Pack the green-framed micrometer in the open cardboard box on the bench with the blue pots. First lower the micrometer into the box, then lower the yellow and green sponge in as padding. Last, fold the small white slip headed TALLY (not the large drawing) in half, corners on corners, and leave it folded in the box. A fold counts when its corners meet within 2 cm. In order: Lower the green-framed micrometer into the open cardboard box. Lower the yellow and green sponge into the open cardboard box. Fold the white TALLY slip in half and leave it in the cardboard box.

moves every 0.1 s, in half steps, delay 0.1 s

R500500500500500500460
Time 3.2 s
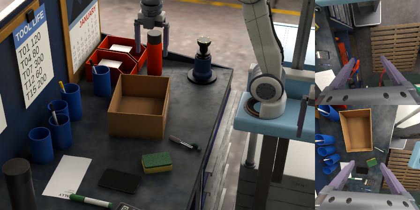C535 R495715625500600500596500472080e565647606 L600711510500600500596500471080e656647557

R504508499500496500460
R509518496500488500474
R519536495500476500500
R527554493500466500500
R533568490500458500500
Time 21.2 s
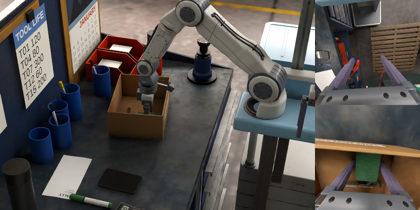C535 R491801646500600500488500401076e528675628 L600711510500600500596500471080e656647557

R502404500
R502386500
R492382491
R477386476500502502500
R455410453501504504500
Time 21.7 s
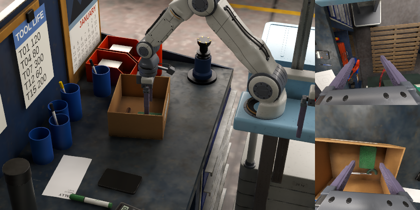C535 R490779645499600500488500401076e539662622 L600711510500600500596500471080e656647557

R435444430501504506500
R420478415501502506504
R413496408501502506500
R410502406501502506500
R410504404501504506500
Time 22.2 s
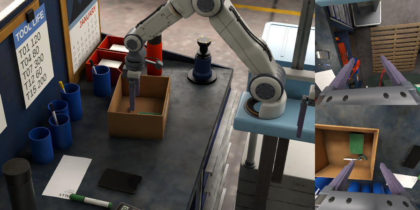C535 R475769629495600501486501401080e535663612 L600711510500600500596500471080e656647557

R410504404499504506500
R410504404499504508500
R410504406499502508500
R410504406501502508500
R410506406501502508500
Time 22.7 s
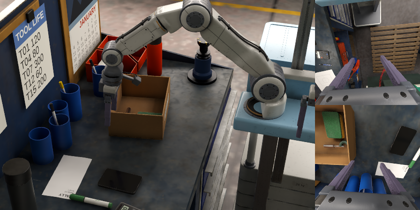C535 R455770608490600502483500401080e524672602 L600711510500600500596500471080e656647558

R410508406501504508500
R412518406501504508500
R415532409501504508500
R422554416499502508500
R430574427499502508500
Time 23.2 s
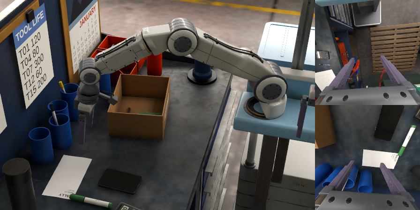C535 R436774587486599504480501402080e513690591 L600711510500600500596500471080e656647558

R441588441499502508500
R454594455501504508500
R466582467
R478562479501502506500
R488538488
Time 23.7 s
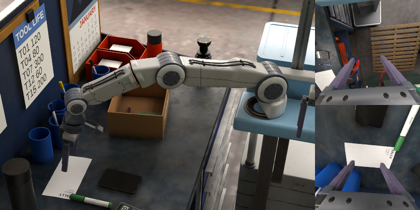C535 R425792576481598505478501402080e507712585 L600711510500600500596500471080e656647557

hold
hold
hold
hold
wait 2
R498512502
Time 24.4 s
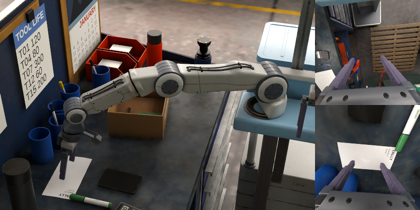C535 R424796575480598505478500402080e506713585 L600711510500600500596500471080e656647557

R496524503500498500500
R496536503
R496536503
R498532502
R498524502
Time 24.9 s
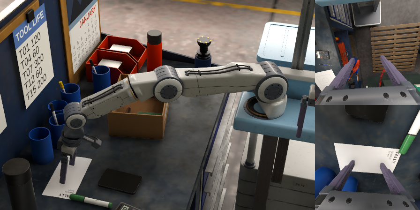C535 R423802575480598505479500402080e506719585 L600711510500600500596500471080e656647557

R500516500
hold
hold
R502504500500500500490
R502502500500500500490
R502502500500500500490
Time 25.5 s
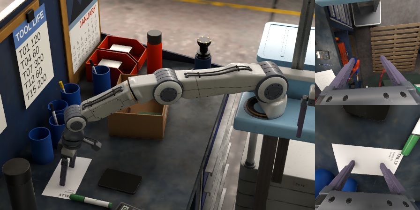C535 R423804575479598505479500402070e506720585 L600711510500600500596500471080e656647557

R502500500500500498490
hold
R500500500
hold
R500500500500500500490
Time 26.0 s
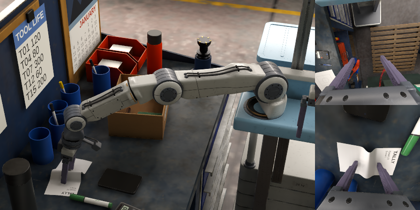C535 R423803575480598504479500402060e505721585 L600711510500600500596500471080e656647557

R500498500500500500490
R500496500500500500490
R500492500500500500490
R500490500500500502490
R500488500500500500490
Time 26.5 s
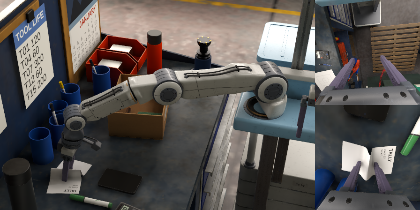C535 R423803575480598504479500402031e506720585 L600711510500600500596500471080e656647557

R500486500500500500490
R500484500500500500490
R500482500500500500490
R500482500500500500490
R500482500500500500495
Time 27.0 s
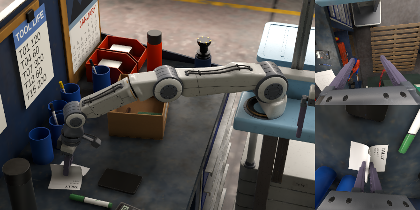C535 R423800575480598505479500402010e506718585 L600711510500600500596500471080e656647557

R500478500500500500495
R502472500
R502466500
R502458500
R500446500
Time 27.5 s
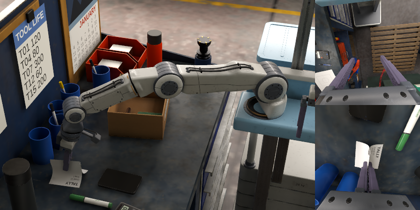C535 R423794575480598505479500402002e506713586 L600711510500600500596500471080e656647557

R500442500
R500456500
hold
hold
hold
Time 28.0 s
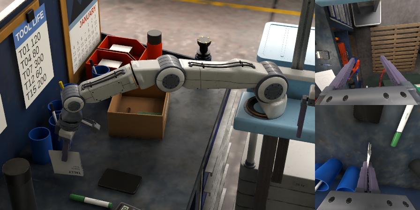C535 R423785575480598505479500402002e507709586 L600711510500600500596500471080e656647557

hold
R507490505500504500500
R514476512502508498500
R531450525503518495500
R545428537505528493500
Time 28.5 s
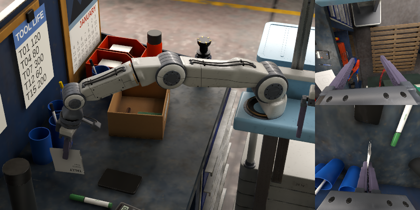C535 R426781577481598506474501403002e508704586 L600711510500600500596500471080e656647557

R559408546505536493500
R566398553507540493500
R572402560506542491500
R575410568506544489500
R579426578506544489500
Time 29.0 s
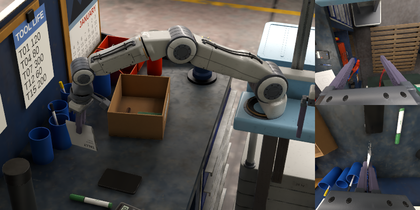C535 R440761589490598515447507415002e517683590 L600711510500600500596500471080e656647557

R582442587508544488500
R584462599508544488500
R584480605506544489500
R584492609506542491500
R583496611506542491500
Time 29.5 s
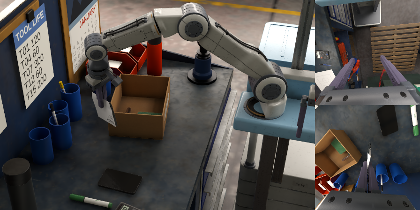C535 R458753611503598520423516438002e526670599 L600711510500600500596500471080e656647557

R583498611506542491500
R583500613506542491500
R583500611508542488500
R583498611508542488500
R582500609506542491500
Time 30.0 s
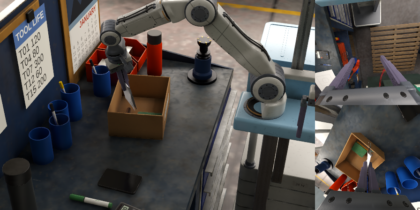C535 R476753635517596522409524466002e532665610 L600711510500600500596500471080e656647557

R585498611506542491500
R585498611506542491500
R582500609506542491500
R580506606508542490500
R574516599508540490500
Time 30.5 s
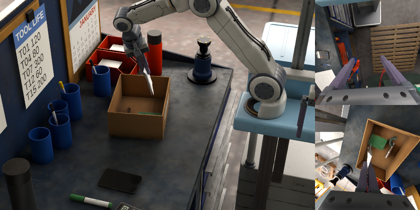C535 R494753660530594519405531497002e537664621 L600711510500600500596500471080e656647557

R556548575505530493500
R537582548503518495500
R518612523
R508626509
R500622502
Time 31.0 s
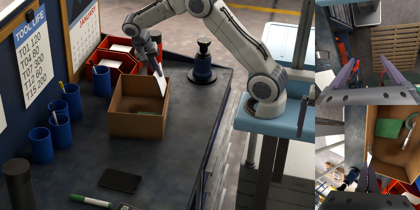C535 R502771670536592516407534512002e532672630 L600711510500600500596500471080e656647557

R496608501
R484582501
R472558503
R460540505
R456534506
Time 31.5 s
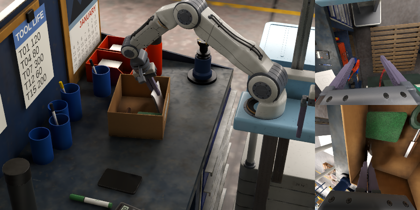C535 R498788671536592517407534512002e525683634 L600711510500600500596500471080e656647557

R458532505
R462530505
R466530504
R468530504
R472530503
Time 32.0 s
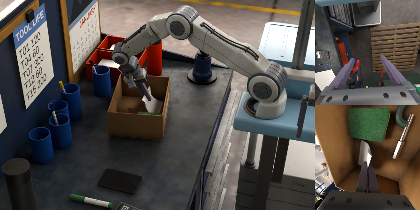C535 R489795672536592517407534512002e519693635 L600711510500600500596500471080e656647557

R478524504
R486516502
hold
hold
hold
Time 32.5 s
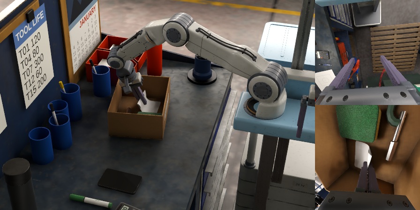C535 R486799672536592517407534511002e517698635 L600711510500600500596500471080e656647557

R494498501500500500513
R486494502500500500528
R480490502
R480486502
R486478502
R492466501
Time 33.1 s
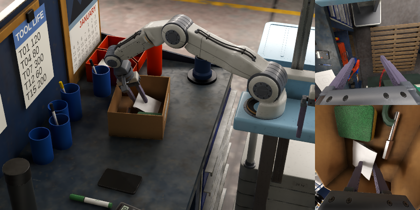C535 R483797672536592517407534511030e517700635 L600711510500600500596500471080e656647557

R496442501497500505500
R498418498496502511500
R501396494491502520500
R507384483488504526500
R522388464486504533500
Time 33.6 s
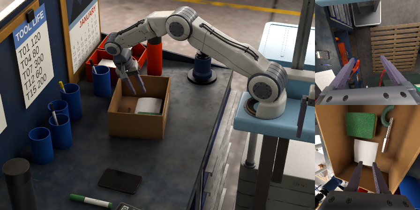C535 R482781672529595513404527511030e524684633 L600711510500600500596500471080e656647557

R537400443484504535540
R547418433486504533540
R547432433487502529540
R539452446489502520512
R528468463492502514500
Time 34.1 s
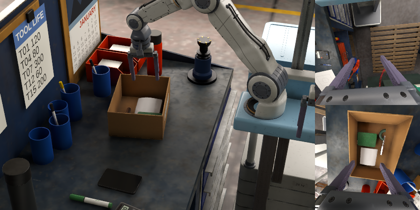C535 R490762660505600503401504512080e544660625 L600711510500600500596500471080e656647557

R515484481
hold
hold
hold
hold
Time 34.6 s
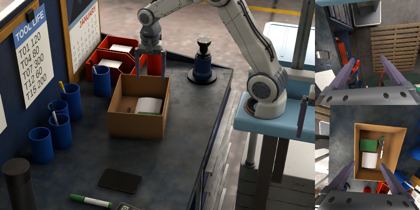C535 R493759656500600500401500512080e547658624 L600711510500600500596500471080e656647557

hold
hold
hold
hold
hold
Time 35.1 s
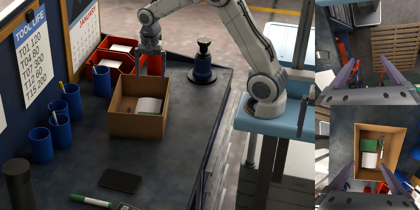C535 R493759656501600500401501512080e547658624 L600711510500600500596500471080e656647557

hold
hold
hold
hold
hold
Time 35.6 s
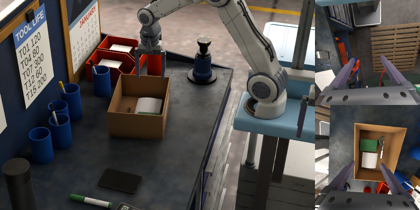C535 R493759656501600500401501512080e547658624 L600711510500600500596500471080e656647557

done
